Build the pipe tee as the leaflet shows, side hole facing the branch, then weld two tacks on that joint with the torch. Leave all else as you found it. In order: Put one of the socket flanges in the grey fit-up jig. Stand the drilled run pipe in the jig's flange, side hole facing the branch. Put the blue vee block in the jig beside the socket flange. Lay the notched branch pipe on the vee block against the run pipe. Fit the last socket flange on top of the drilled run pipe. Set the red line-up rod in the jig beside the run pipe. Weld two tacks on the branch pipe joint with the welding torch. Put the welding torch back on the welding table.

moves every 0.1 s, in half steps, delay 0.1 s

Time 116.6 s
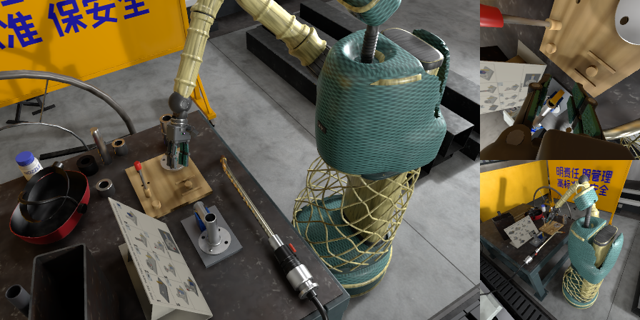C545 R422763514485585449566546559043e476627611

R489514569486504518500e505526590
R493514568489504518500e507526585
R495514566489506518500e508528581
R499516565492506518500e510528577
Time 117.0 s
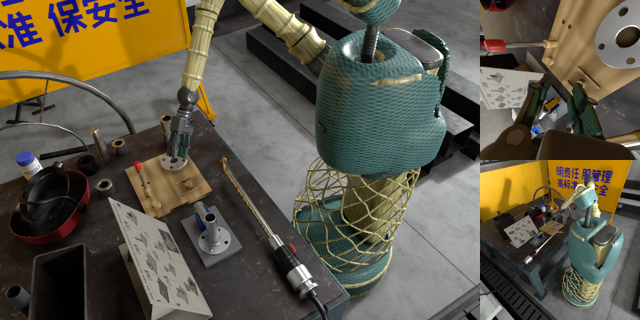C545 R419766529473576441560561552043e477632631

R502518562495506518500e512532573
R505520560498508515500e512532570
R508520557499508514500
R508518554499508514500e512530559
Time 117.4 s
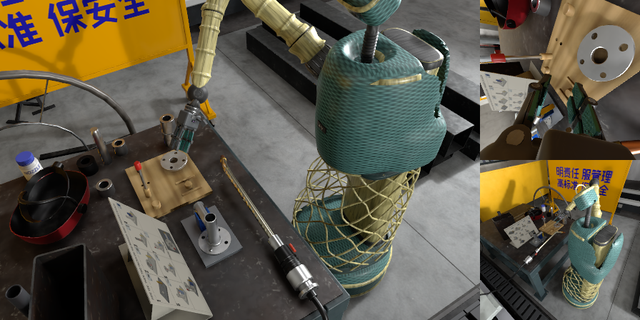C545 R420770543461570440555570546043e479639648

R510518547501508513500e512532556
R513520545502508511500e513532550
R513518542502506509500e513528545
R514516536504506507500e512524537
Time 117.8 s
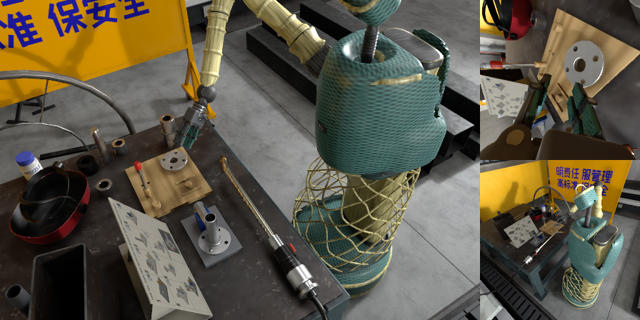C545 R422774553451566443550575543043e482647660

R514516531504506507500e510524532
R513516526504504504500e510522529
R510512523504504504500e509518525
R510508518e506514519
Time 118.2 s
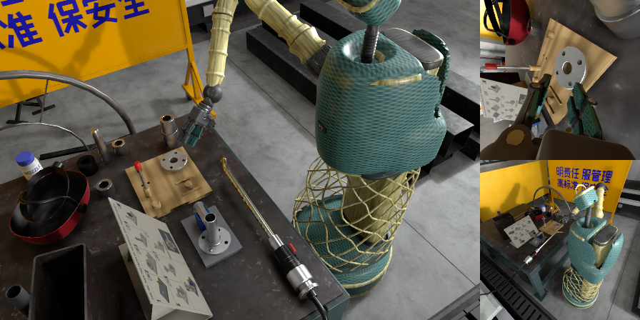C545 R425777560446565446549576543043e484652668

R508506512503502503500e504510513
R505504506e502506509
R503502503e503504503
R501500501
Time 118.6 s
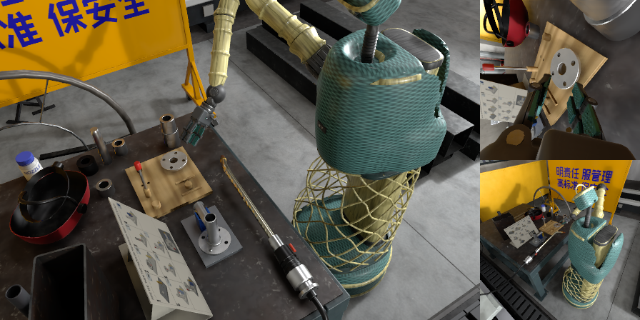C545 R426779563444565448548576544043e486655672

hold
hold
R492514500
R483532499500502500497
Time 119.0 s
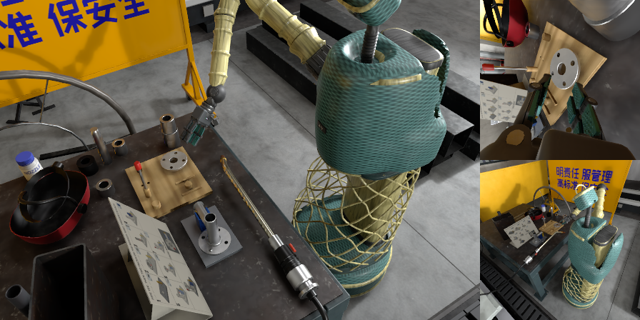C545 R426779563444565448548576544043e486655672

R477546499
R475550499
R480542499500500503500
R489528499
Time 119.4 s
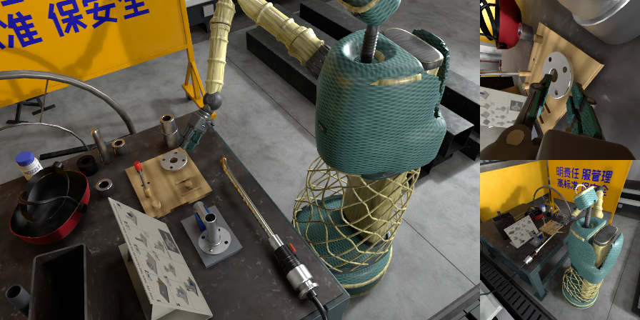C545 R421789563444565449548576543040e480663671

R496512501
R500502500
hold
hold
hold
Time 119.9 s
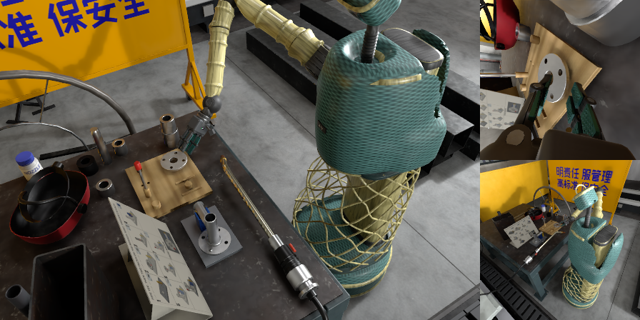C545 R420792563443564449547577543040e478668672

hold
R499500496
R496502493
R495504491501498499500
R496504490
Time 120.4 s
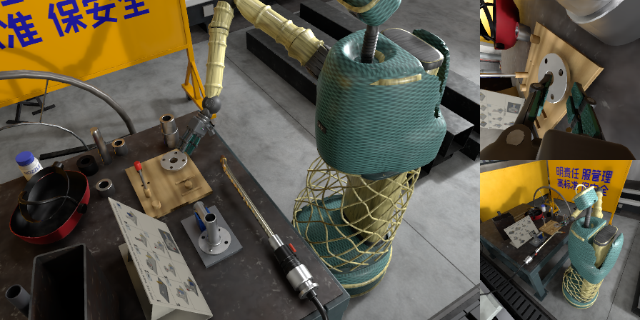C545 R419792562444564448548576544040e478668671

R496504490
R499506496
R500506500
R500504500
